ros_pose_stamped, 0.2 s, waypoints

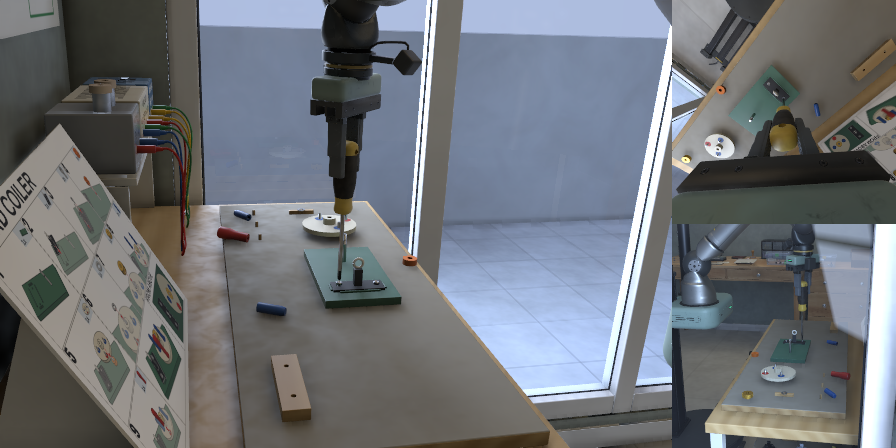R 507 -289 215, 0 0 -100, 66 75 0, 31. Base. Camera 702 558 429, -20 -92 -32, -98 20 3
pose: {position: {x: 0.5074, y: -0.2888, z: 0.2151}, orientation: {x: 0.353, y: 0.936, z: 0.001, w: 0.001}}
gripper: {position: 0.0312}
base: {forward: 0.0000, left: 0.0000, turn_left: 0.000}

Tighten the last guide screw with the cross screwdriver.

pose: {position: {x: 0.5063, y: -0.2895, z: 0.2153}, orientation: {x: 0.129, y: 0.992, z: 0.001, w: 0.001}}
gripper: {position: 0.0222}
